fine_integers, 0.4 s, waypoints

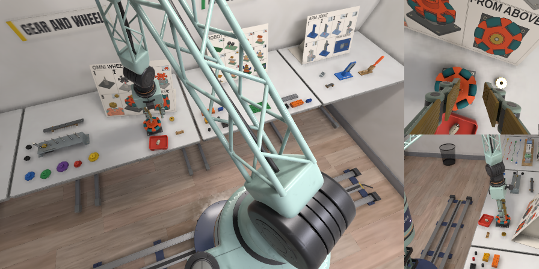R 685 236 104, 16 0 -99, -3 -100 0, 48. Camera 43 189 919, 48 -16 -87, -32 -95 0
68536,23625,10413,-31285,458,-2540,4763

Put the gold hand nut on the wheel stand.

69430,19544,10132,-31234,598,-2117,4762
